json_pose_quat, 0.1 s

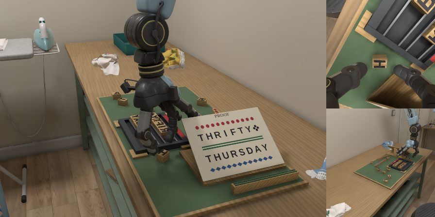R 451 84 69, 13 -4 -99, 59 80 4, 45, tips 0 -35 176, 30 122 159, 0 33 179, -30 124 157. Camera 452 -630 484, 0 91 -41, 100 0 1
{"arm": {"position": [0.451, 0.084, 0.069], "rotation": [0.069, 0.314, 0.947, 0.000], "gripper": 0.045, "thumb": [0.000, -0.035, 0.176], "index": [0.030, 0.122, 0.159], "middle": [0.000, 0.033, 0.179], "ring": [-0.030, 0.124, 0.157]}}

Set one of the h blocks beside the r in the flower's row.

{"arm": {"position": [0.451, 0.083, 0.062], "rotation": [0.069, 0.315, 0.947, -0.001], "gripper": 0.042, "thumb": [0.000, -0.033, 0.176], "index": [0.030, 0.126, 0.156], "middle": [0.000, 0.030, 0.179]}}
